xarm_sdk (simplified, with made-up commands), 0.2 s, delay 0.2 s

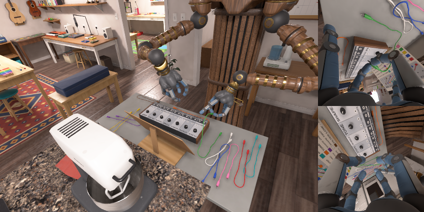R 612 -113 327, -32 26 -91, -33 87 36, 52, tips 0 -36 179, 36 0 179, 0 36 179, -35 0 179. L 483 70 158, 41 -34 -85, 43 89 -14, 4, tips 0 12 163, 129 0 171, 0 -12 163, -131 0 169. Base. Camera 1343 326 879, -62 -51 -59, -58 81 -9
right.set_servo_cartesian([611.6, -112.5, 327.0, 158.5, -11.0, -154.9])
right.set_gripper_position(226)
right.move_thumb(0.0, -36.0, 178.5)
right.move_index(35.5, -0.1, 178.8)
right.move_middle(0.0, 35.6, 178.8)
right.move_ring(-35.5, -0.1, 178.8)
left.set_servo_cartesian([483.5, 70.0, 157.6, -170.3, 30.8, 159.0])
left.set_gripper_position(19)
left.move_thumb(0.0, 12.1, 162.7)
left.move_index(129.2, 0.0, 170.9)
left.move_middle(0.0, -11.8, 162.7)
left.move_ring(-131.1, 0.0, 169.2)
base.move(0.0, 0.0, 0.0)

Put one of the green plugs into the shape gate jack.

right.set_servo_cartesian([642.0, -34.8, 336.2, 153.9, -23.2, -169.1])
right.set_gripper_position(224)
right.move_thumb(0.0, -36.1, 178.5)
right.move_index(35.3, 0.0, 179.0)
right.move_middle(0.0, 35.4, 178.9)
right.move_ring(-35.3, 0.0, 178.9)
left.set_servo_cartesian([557.5, 36.5, 196.3, -176.8, 51.4, 144.1])
left.set_gripper_position(0)
left.move_thumb(0.0, -8.0, 143.8)
left.move_index(132.6, 0.0, 168.6)
left.move_middle(0.0, 18.1, 133.8)
left.move_ring(-124.1, 0.0, 173.7)
base.move(-0.1, 0.0, 0.0)
